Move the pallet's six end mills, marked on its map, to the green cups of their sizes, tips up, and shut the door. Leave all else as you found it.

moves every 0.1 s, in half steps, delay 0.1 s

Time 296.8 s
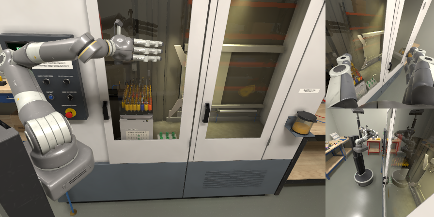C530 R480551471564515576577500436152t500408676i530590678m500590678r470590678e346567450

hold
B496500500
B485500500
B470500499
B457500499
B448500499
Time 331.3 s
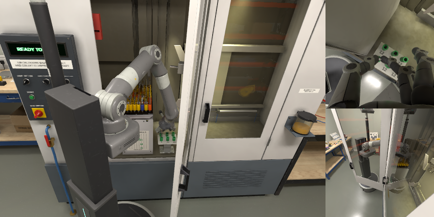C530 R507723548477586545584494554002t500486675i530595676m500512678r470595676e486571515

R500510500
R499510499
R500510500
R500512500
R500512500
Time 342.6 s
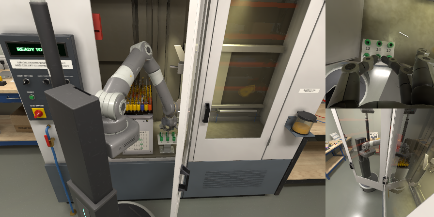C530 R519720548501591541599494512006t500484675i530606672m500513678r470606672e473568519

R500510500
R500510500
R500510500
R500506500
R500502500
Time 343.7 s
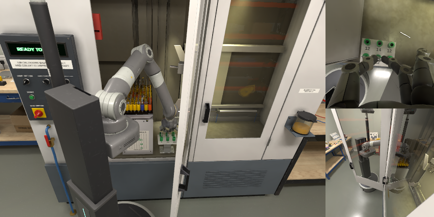C530 R519723548500590543599494512007t500483675i530606672m500514678r470606672e474572520

R500496500t500497500i500500501m500503500r500500501
R500492500t500496500i500500501m500503500r500500501
R500478500t500495500i500508494m500505500r500508494
R500460500i500507495r500507495
R499436501499500499500t500498500i500515489r500515489
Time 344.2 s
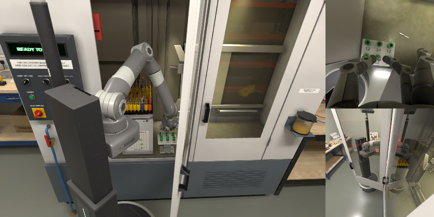C530 R519721548500590543599494512016t500479676i530606671m500518678r470606671e474570519

R499418504497498500500i500512491r500512491
R497406509501494501500i500510492r500510492
R497400511506490503500i500505495r500505495
R497396514506488503500
R497394514506488503500i500502498r500502498
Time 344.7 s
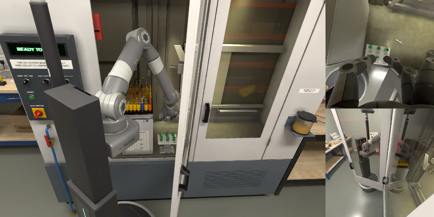C530 R518695551498589545598494517020t500477676i530623659m500521678r470623659e470550510

R498394517507486504500
R498394517509486505500
R498394517507486504500e483446448
R496394516507486504500e479452450
R495392517507486504500e483456448
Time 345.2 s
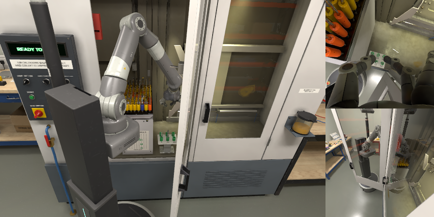C530 R517665555490586550596494529020t500477676i530625657m500521678r470625657e467532494

R495394517507484504500e486460448
R488396516507484504500e485464449
R475400512507482504500e482464447
R449414501504476501500e478464445
R426434490500474500500e471466444
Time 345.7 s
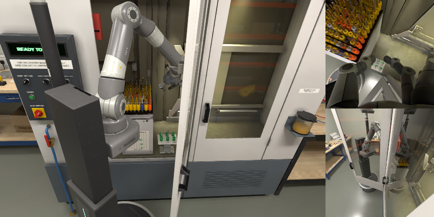C530 R512637559480582554590494543020t500477676i530625657m500521678r470625657e462520479

R409464482499474499500
R400490477496474499500
R398506474494476497500
R399516472493478496500
R405524472491480497500
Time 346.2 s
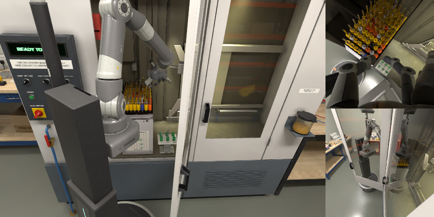C530 R486631552471584546578493562020t500477676i530625657m500521678r470625657e454513464

R417532476493482499500
R447546486496488499500
R477556492499494499500
R494554497
R499548499
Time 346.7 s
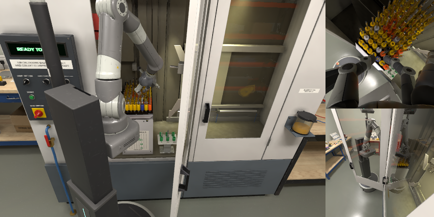C530 R470642548468586539570494571020t500477676i530625657m500521678r470625657e451512464

R500536500
R501526499
R501522499
R500520500e495510520
R500512500e495506514
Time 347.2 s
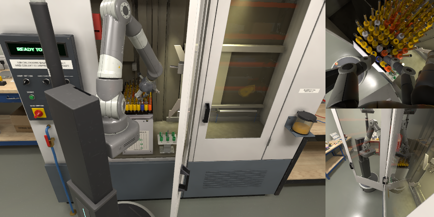C530 R470652548468586539570494571020t500477676i530625657m500521678r470625657e452516472

hold
hold
hold
Rt500504500m500495500
Rm500494500
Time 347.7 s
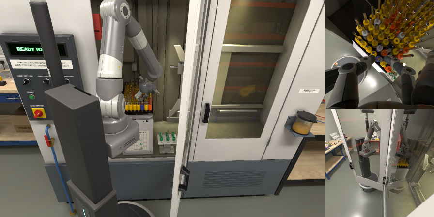C530 R470653548468586539570494571020t500477676i530625657m500521678r470625657e452516474

Rt500504501
Rt500504500m500494499
Rt500505500m500494500
Rt500503499m500495498
Rt500507497i500495504m500488495r500495504
Rt500512495i500493506m500481491r500493506
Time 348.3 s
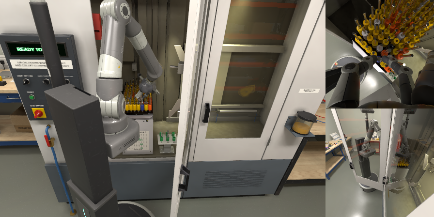C530 R470653548468586539570494571010t500482676i530625657m500515679r470625657e452516474

R500498500t500513494i500493506m500480490r500493506
R500482500t500514494i500492506m500479490r500492506
R501462501i500492506r500492506
R501444501t500513495i500492506r500492506
R500430500i500492505r500492505
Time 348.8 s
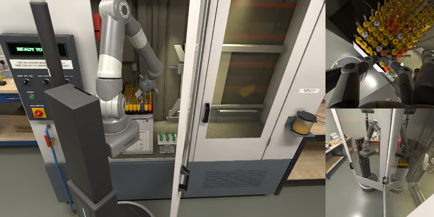C530 R470649548468586539570494571008t500483675i530614666m500514678r470614666e451515471

R500412500i500492505r500492505
R504400501i500492505r500492505
R517400505499502501500i500492504r500492504
R539410515499506501500
R568444527499512501500
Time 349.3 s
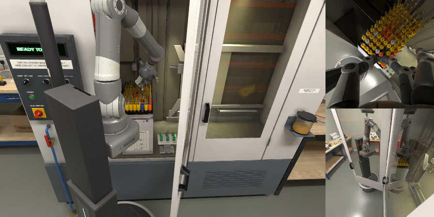C530 R471628548468586540570493571008t500483676i530603673m500514678r470603673e450509453

R591480535499518501500i500496502r500496502
R601500539500520500500
R604506539501520499500
R600520535501522499500e517528575
R591540532500522500500
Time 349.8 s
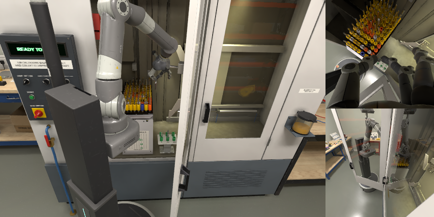C530 R496619557475586543581494558008t500483676i530596676m500514678r470596676e454512464

R574566527501522499500
R556586517501520499500
R533598506501518499500
R516606501501514499500
R507610498501514499500e518538551
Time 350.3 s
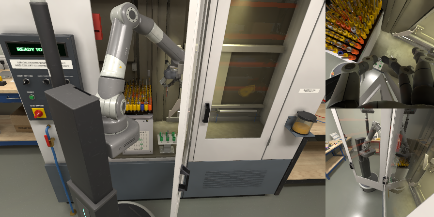C530 R514638564483587547590495542008t500483676i530595676m500514678r470595676e461522483

R506610497501514499500e518542551
R503610494501512499500e524544548
R503610494501512499500e526548548
R503610494500512497500
R501610496500512497500
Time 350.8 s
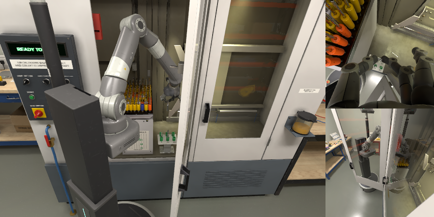C530 R516668563488586549595495532008t500483676i530595676m500514678r470595676e467535497

R501608496501512499500
R504608496501512499500
R501600496501510499500
R500592497e514570541
R500580497500504500500
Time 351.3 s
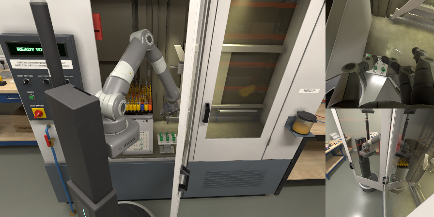C530 R518695563493586550597495523008t500483676i530595676m500514678r470595676e476553510

R498570496499504499500
R499556499
R497540500
R499520499
R500506497
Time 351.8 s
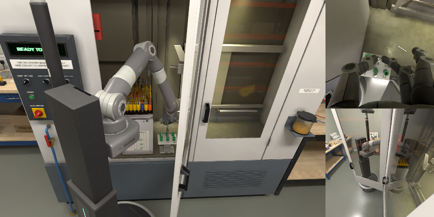C530 R518716563495587550598494520008t500483676i530595676m500514678r470595676e478568517

hold
hold
hold
R500502500
R500506500
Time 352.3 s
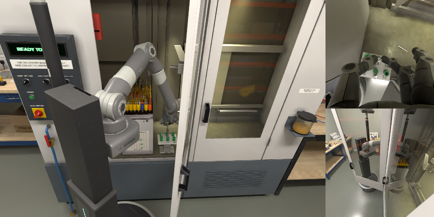C530 R518717563495587550598494520008t500483676i530595676m500514678r470595676e478569517

R500508500
R500506500
R500506500
R500506500
R500506500
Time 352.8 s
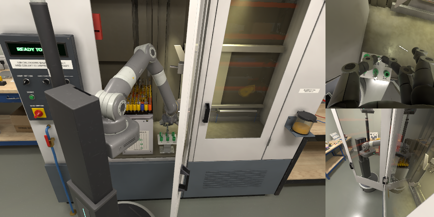C530 R518719563495587550598494520008t500483676i530595676m500514678r470595676e479570518

R500508500
R501510499
R501510499
R500510500
R499510499
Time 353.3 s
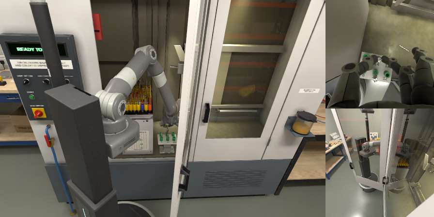C530 R518722563495587550598494520008t500483676i530595676m500514678r470595676e479573518

R499510499
R500510500
R500508500
R501508499
hold
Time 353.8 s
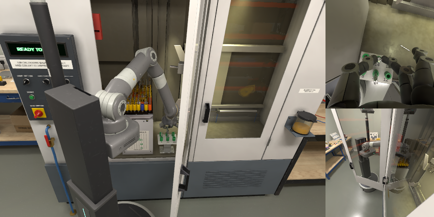C530 R518725563495587550598494520008t500483676i530595676m500514678r470595676e480576519

R500502500
hold
hold
R500500500503500500500t500510496m500485494
R501500499504500501500t500503499m500495498
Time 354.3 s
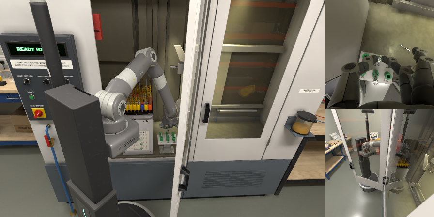C530 R518725563495586550598494520008t500483676i530595676m500514678r470595676e480576519

R501500499504500501500t500499500m500501500
Rt500498500m500502500
R500496500t500497500m500503500
R500492500t500497500
R500478500t500497500
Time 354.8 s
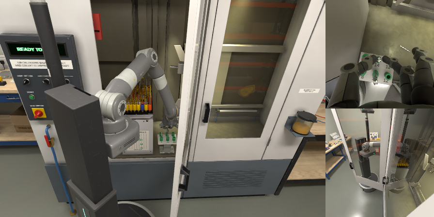C530 R518725563495585552598494520014t500480676i530595676m500517678r470595676e481577519

R499460499497500500500t500499500i500504498m500502500r500504498
R499436501497498500500i500516491r500516491
R499416504497496500500i500519489m500502500r500519489
R499404504500492500500i500518489r500518488
R497396509501490501500i500515489r500515489
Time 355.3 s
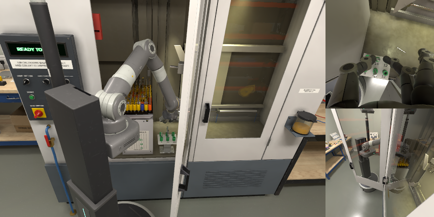C530 R518709563494586551597494522018t500478676i530611668m500519678r470611668e478564515

R496394510501488501500i500510492r500511492
R497394511503484503500i500506495
R497392511504484504500i500504496r500502498
R497390511504484504500r500502498
R496392513503484503500e478448459
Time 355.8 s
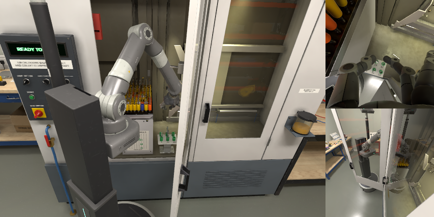C530 R517679566487584553594494533018t500478676i530623658m500520678r470622660e474543503

R496392513503484503500e478454462
R495392514503484503500e481456459
R493392516503484503500e484462459
R482394522503480503500e481466465
R468402525501478501500e478470471
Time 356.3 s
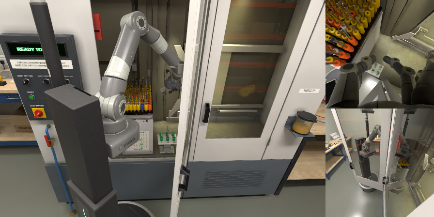C530 R515652569479582553589494545018t500478676i530625657m500520678r470623659e468530491

R450416535499478499500e471476478
R432430542497476497500e467486488
R418454548496476496500
R408476550493476493500
R403496552493478493500
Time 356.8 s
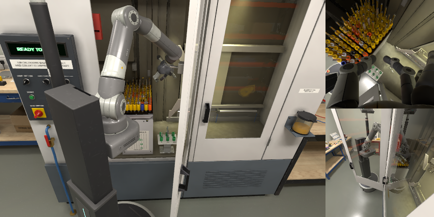C530 R497630580470584545576493565018t500478676i530625657m500520678r470623659e460524486

R402506550493480493500
R403510549491480492500
R405512547491480492500
R408520544493482493500e457524533
R420528540496484493500
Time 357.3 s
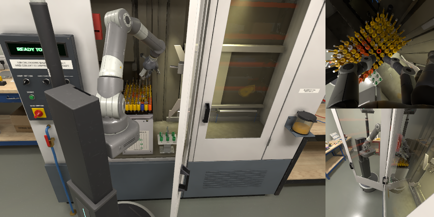C530 R470633594469590532561494579018t500478676i530625657m500520678r470623659e450528493

R448544525497490494500
R478554509499496499500
R496554502
R500548500
R500538500
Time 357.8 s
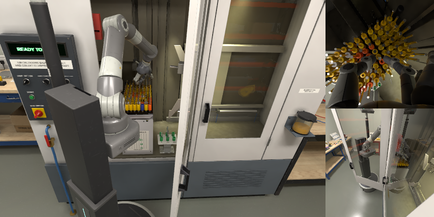C530 R461646598469591527556494583018t500478676i530625657m500520678r470623659e445534500

R500524500
R501512499
hold
hold
hold
Rt500505500m500494500r500502498
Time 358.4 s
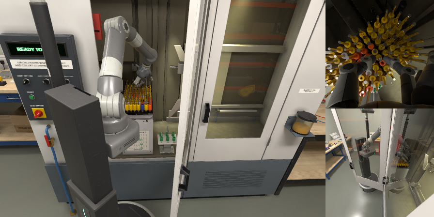C530 R460650598469591528556494583018t500478676i530625657m500520678r470623659e446537503

hold
Rt500505500m500494500
Rt500505500m500494500
Rt500502499m500495498
Rt500506497i500495504m500488494r500499500
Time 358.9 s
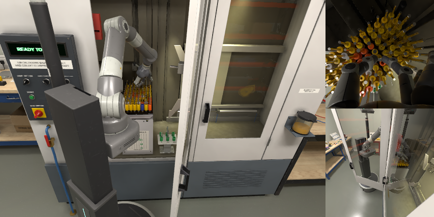C530 R460650598469591528556494583009t500483676i530625657m500515679r470622659e445537503

Rt500511495i500493506m500481491r500496503
Rt500513494i500492506m500480490r500493506
R500488500i500492506m500481491r500494505
R501472501t500513495i500492506r500495503
R501452501i500492505r500496503
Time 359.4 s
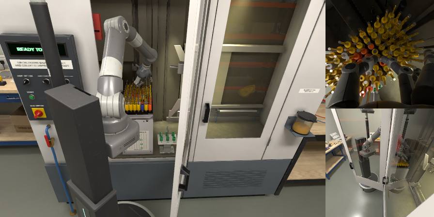C530 R460650598469591528556494583006t500484675i530616663m500513678r470613666e445536502

R500438500i500492505r500498501
R500422500i500492505r500501499
R501406499i500492505e491476472
R510398496i500492504r500497502
R524402490i500492504r500495503
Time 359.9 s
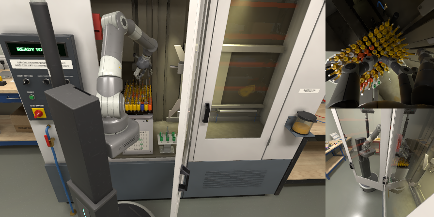C530 R461631598469591528556494583006t500484675i530604671m500513678r470608670e444530496

R550426476i500493504
R580464463500502500500
R595490456499504501500r500498501
R599498454
R599500454500502500500r500498501e534500496
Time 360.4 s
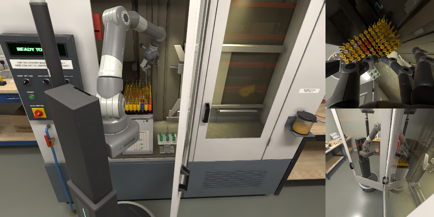C530 R474616592470591529557493582006t500484675i530595676m500513678r470603673e450525489

R598506453500504500500
R592518453
R588536451499502499500r500498501
R574558455499504499500
R553578459
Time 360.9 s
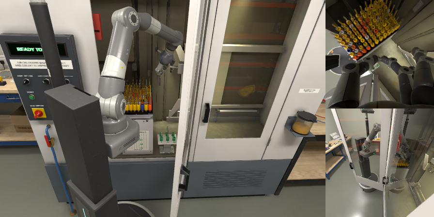C530 R503620578470591529559494580006t500484675i530595677m500513678r470601674e461526488

R532594467500504500500
R514602477r500498501e513522527
R498606482e508526532
R491606483500502497500
R490606485500504497500
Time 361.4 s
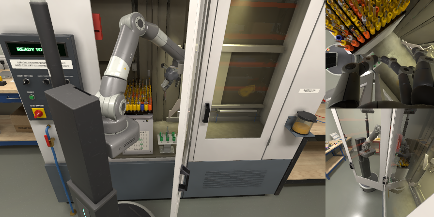C530 R511646570471591529561494579006t500484675i530595677m500513678r470599675e467532494

R490604485
R490606485500502500500
R490606485e521546534
R490604485501502499500e521548534
R490604485501504499500e523550531
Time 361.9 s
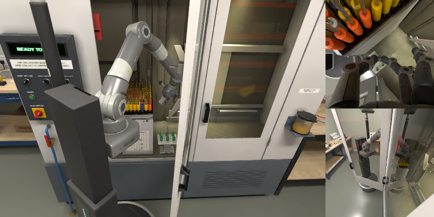C530 R508676566471591529563495578006t500484675i530595677m500513678r470599675e472543503

R493598487
R493592490
R496582493
R496572496
R499558499
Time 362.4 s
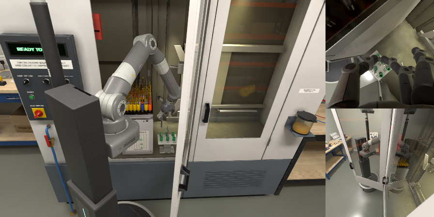C530 R506703563472591530564494577006t500484675i530595677m500513678r470599675e480558511

R499546499
R499530499e504524510
R501512499
hold
hold
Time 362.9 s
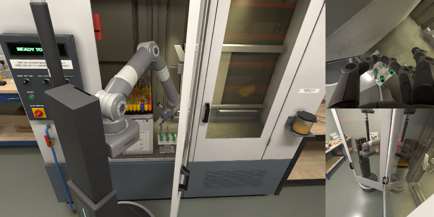C530 R506714562472591530564494577006t500484675i530595677m500513678r470599675e483566514

hold
hold
R500500500
R500504500
R500508500
R501508501
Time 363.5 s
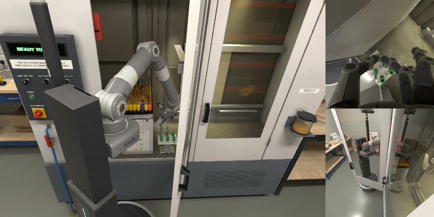C530 R506715562472591530564494577006t500484675i530595677m500513678r470599675e483566514

R500506500
R500504500
R501506499
R501508499
R499510499
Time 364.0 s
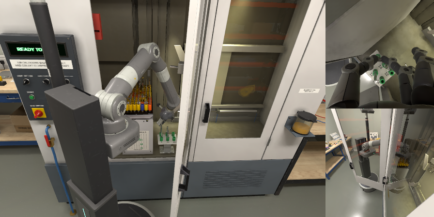C530 R506716563472591530564494577006t500484675i530595677m500513678r470599675e484568515

R500508500
R500508500
R500510500
R500510500
R500510500
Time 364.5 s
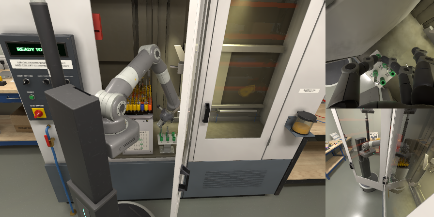C530 R506720562472591530564494577006t500484675i530595677m500513678r470599675e485570515

R499510499
R500510500
R500508500
R500506500
hold
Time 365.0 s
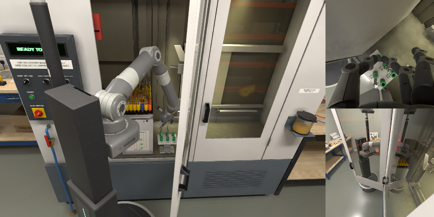C530 R506723562472591530564494577006t500484675i530595677m500513678r470599675e486573516

hold
hold
R501500499501500501500t500507497m500490496
R501500499503500503500t500499500m500499500
Rt500498500m500501500
R500498500t500497500m500502500
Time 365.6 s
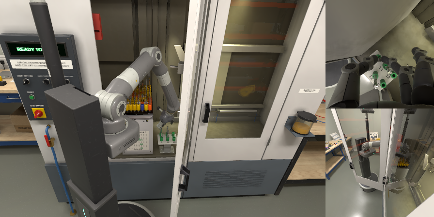C530 R506723562472591531564494577007t500483675i530595677m500514678r470599675e487573515

R497496500t500497500m500503500
R499492499t500497500m500503500
R500478500t500499500
R501458501i500502499m500502500r500502499
R503434503499500499500t500499500i500516491m500502500r500514492
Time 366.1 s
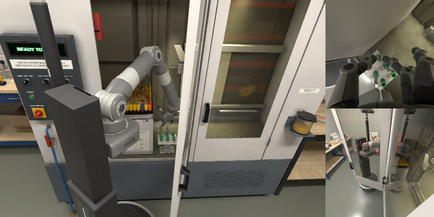C530 R506721562471590532564494576015t500479676i530595677m500518678r470599675e487571515

R503416503i500517491r500516490e464440488
R503402508499498499500i500516490r500513491
R507398513499496501500i500515489r500509493
R512394514500494503500i500512490r500511491
R513392515500494503500i500510492
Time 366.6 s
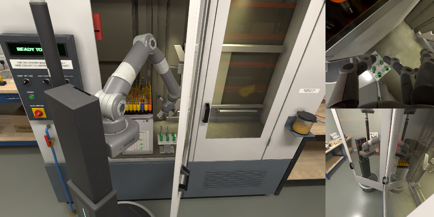C530 R507700564472591531564493577017t500479676i530612667m500519678r470614666e479554510

R512390517500496503500r500506495e474450472
R509392517500496503500r500503497e475456474
R512392517500494503500e482460472
R514392517500494503500
R510394518500494503500
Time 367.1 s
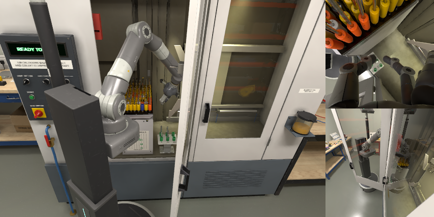C530 R510667568469590531560493580018t500478676i530624657m500519678r470624657e472540501

R503394523500494500500
R488398530499494499500
R471404539497494497500
R449422551497494494500
R430442558494492492500e449494507
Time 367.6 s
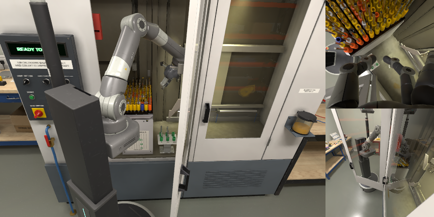C530 R508638576469590529556493583018t500478676i530624657m500519678r470624657e467532494

R415466560493492490500e442502517
R408488561493494487500e442508520
R406502560493496487500e444514521
R405508556493496487500e444520527
R405512556493494487500e445524528
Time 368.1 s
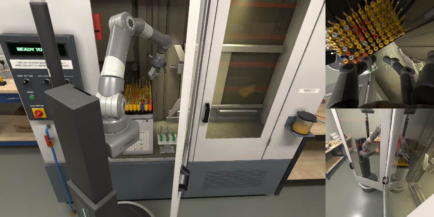C530 R486630592477595521551493586018t500478676i530624657m500519678r470624657e452532498

R406514554494494489500e447530529
R415524551494496489500
R429534543496496490500
R455546526
R483554509500500497500
